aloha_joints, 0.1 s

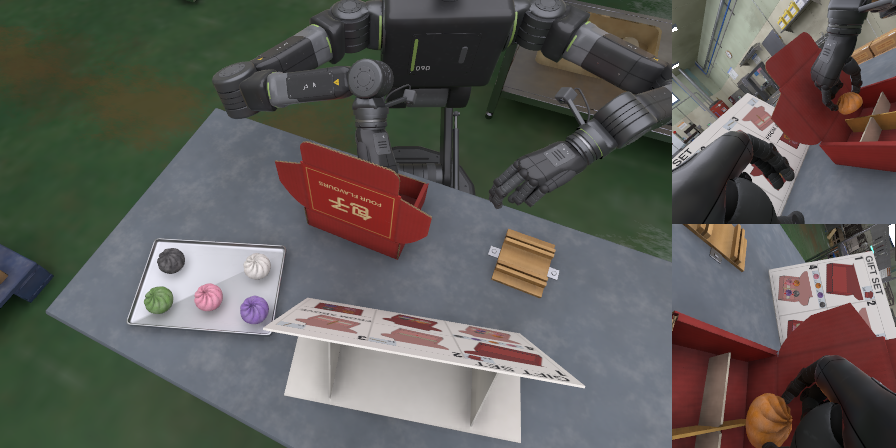R joints 103 47 -70 122 62 -93 30, 505 -181 118, 21 -37 -91, 86 52 -1, 28, tips 15 18 124, 15 76 125, 6 45 62, -10 42 56, -22 42 51. L joints 97 48 -66 101 104 -51 -13, 546 78 163, 19 -37 -91, -40 82 -42, 31, tips 15 -24 124, 23 -69 125, 6 -70 125, -10 -40 66, -22 -39 59. Torso joints 171. Base. Camera 1025 -185 857, -52 -6 -85, -4 100 -5
[1.698, 0.840, -1.153, 1.767, 1.819, -0.888, -0.227, 0.32, 0.015, -0.024, 0.124, 0.023, -0.069, 0.125, 0.006, -0.070, 0.125, -0.010, -0.040, 0.066, -0.022, -0.039, 0.059, 1.794, 0.825, -1.217, 2.135, 1.080, -1.632, 0.519, 0.29, 0.015, 0.018, 0.124, 0.015, 0.076, 0.125, 0.006, 0.045, 0.062, -0.010, 0.042, 0.056, -0.022, 0.042, 0.051, 0.171, 0.000, 0.000, 0.000]

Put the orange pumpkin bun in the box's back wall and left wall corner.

[1.697, 0.841, -1.153, 1.769, 1.818, -0.886, -0.226, 0.32, 0.015, -0.024, 0.124, 0.023, -0.070, 0.126, 0.006, -0.070, 0.125, -0.010, -0.040, 0.066, -0.021, -0.039, 0.059, 1.783, 0.714, -1.246, 2.047, 1.020, -1.625, 0.536, 0.13, 0.016, 0.029, 0.122, 0.016, 0.064, 0.123, 0.006, 0.045, 0.062, -0.011, 0.042, 0.056, -0.022, 0.042, 0.051, 0.171, 0.000, 0.000, 0.000]
